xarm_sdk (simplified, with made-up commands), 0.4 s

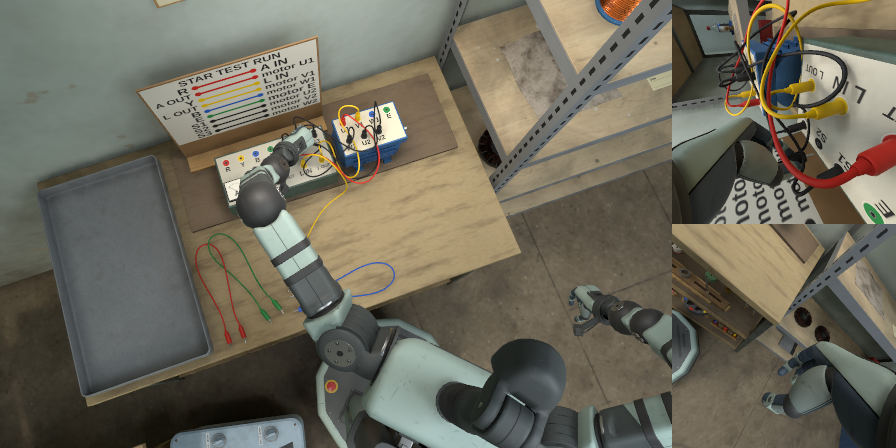R 382 -256 971, -29 -17 -94, 80 49 -34, 17, tips 12 19 104, 13 60 105, 6 36 62, -8 34 55. L 497 563 962, 44 55 -71, -78 62 0, 2, tips 12 -29 104, 14 -49 106, 5 -38 53, -9 -36 47. Base. Camera 39 218 2268, 21 11 -97, 44 -90 0
right.set_servo_cartesian([382.1, -255.5, 971.4, -160.4, -0.6, 121.3])
right.set_gripper_position(176)
right.move_thumb(12.4, 18.8, 104.3)
right.move_index(12.9, 60.1, 105.2)
right.move_middle(5.7, 36.2, 62.2)
right.move_ring(-8.1, 33.5, 55.0)
left.set_servo_cartesian([496.7, 563.0, 962.3, 179.9, 45.0, -128.5])
left.set_gripper_position(20)
left.move_thumb(12.4, -28.9, 104.5)
left.move_index(13.7, -48.9, 105.8)
left.move_middle(5.5, -37.8, 52.8)
left.move_ring(-8.6, -36.2, 46.5)
base.move(0.0, 0.0, 0.0)

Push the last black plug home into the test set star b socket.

right.set_servo_cartesian([382.1, -255.2, 971.4, -160.4, -0.7, 121.3])
right.set_gripper_position(174)
right.move_thumb(12.5, 18.7, 104.4)
right.move_middle(5.7, 36.3, 61.8)
right.move_ring(-8.1, 33.5, 55.1)
left.set_servo_cartesian([498.0, 560.4, 962.0, 181.0, 44.8, -127.7])
left.set_gripper_position(0)
left.move_thumb(13.6, -39.2, 101.5)
left.move_index(15.2, -37.4, 101.8)
left.move_middle(5.5, -37.8, 52.7)
left.move_ring(-8.5, -35.6, 47.0)
base.move(0.0, 0.1, 0.0)
